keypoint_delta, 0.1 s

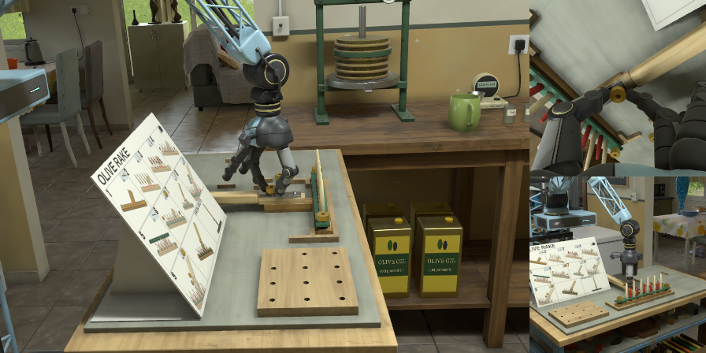R -7 487 1277, 0 100 0, -76 0 65, 23, tips 0 -24 175, 30 120 161, 0 22 177, -30 120 161. Base. Camera 565, -2 34 94, 100 5 0

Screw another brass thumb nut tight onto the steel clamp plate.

R500500500479500504522500497t500506499i500492506m500489497r500491507 B500500500
